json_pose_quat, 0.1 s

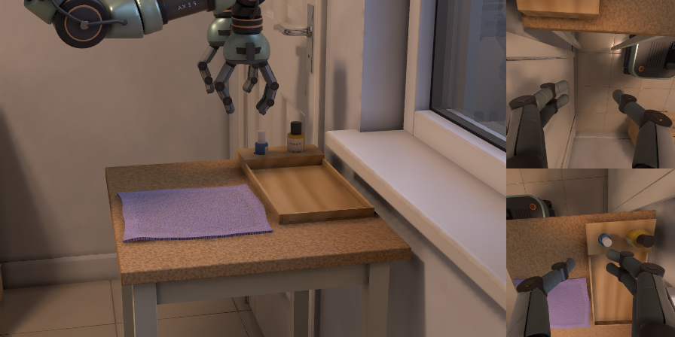R 611 -101 133, 0 8 -100, 100 0 0, 45, tips 0 -31 146, 12 30 147, -12 31 147. L 612 95 132, 0 -9 -100, -100 0 0, 64, tips 0 41 146, 12 -40 147, -12 -40 147. Base. Camera 305 -1693 510, 19 94 -30, 98 -20 0
{"right": {"position": [0.611, -0.101, 0.133], "rotation": [0.028, -0.707, -0.706, -0.026], "gripper": 0.045, "thumb": [0.000, -0.031, 0.146], "index": [0.012, 0.030, 0.147], "middle": [-0.012, 0.031, 0.147]}, "left": {"position": [0.612, 0.095, 0.132], "rotation": [0.031, 0.706, -0.706, 0.030], "gripper": 0.064, "thumb": [0.000, 0.041, 0.146], "index": [0.012, -0.040, 0.147], "middle": [-0.012, -0.040, 0.147]}, "base": [0.000, 0.000, 0.000]}

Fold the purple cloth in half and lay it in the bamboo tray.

{"right": {"position": [0.612, -0.101, 0.133], "thumb": [0.000, -0.032, 0.146]}, "left": {"position": [0.612, 0.096, 0.132], "rotation": [0.030, 0.707, -0.706, 0.029], "thumb": [0.000, 0.042, 0.146], "index": [0.012, -0.040, 0.146], "middle": [-0.012, -0.040, 0.146]}, "base": [-0.019, -0.048, -0.005]}
